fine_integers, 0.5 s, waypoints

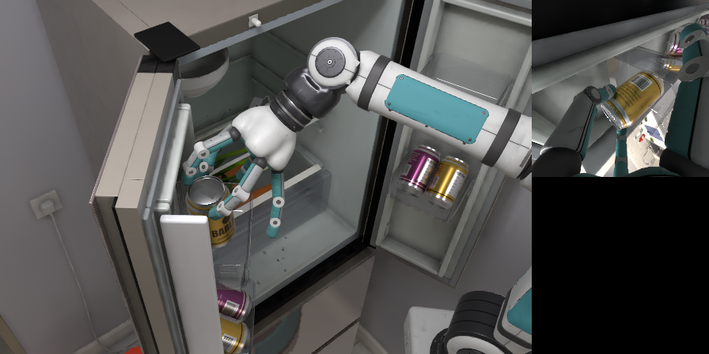R 528 -32 1637, 65 38 -66, -66 72 -23, 111, tips 0 -25 152, 106 -35 133, 66 91 133, -29 45 150, -45 -15 147. Camera 379 503 2224, 9 -69 -72, -99 -13 0
52770,-3203,163732,-9366,20946,1140,11127,0,-2513,15213,10649,-3475,13338,6625,9088,13343,-2901,4473,14991,-4547,-1510,14701

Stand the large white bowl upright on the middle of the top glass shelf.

52883,-3143,163439,-9383,20992,1153,13597,0,-4474,14663,10657,-3470,13330,6630,9091,13336,-4058,5723,14716,-5816,-1901,14699
